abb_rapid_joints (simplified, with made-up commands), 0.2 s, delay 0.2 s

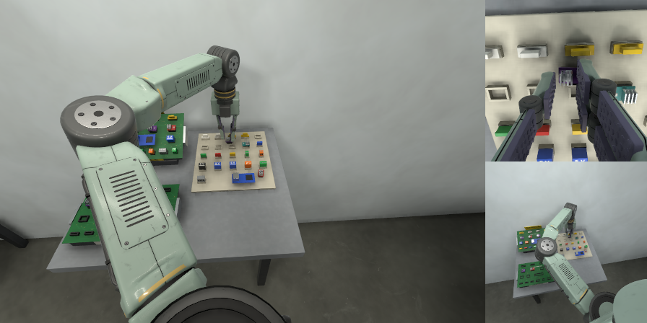R joints -25 105 98 75 73 87 -34, 820 -128 50, 0 0 -100, -25 -97 0, 20. Torso joints 618. Base. Camera 233 -21 529, 67 -18 -72, -26 -96 0
MoveAbsJ [-25.5,105.2,97.7,75.4,73.3,86.6,-34.0], v10, fine, tool0;
g_MoveTo 20.5;
Set_torso [618.4];
Set_base [0.0,0.0,0.0];

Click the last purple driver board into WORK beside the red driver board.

MoveAbsJ [-25.8,104.6,98.1,76.2,74.1,85.4,-34.3], v20, fine, tool0;
g_MoveTo 0.4;
Set_base [-0.1,0.2,0.0];
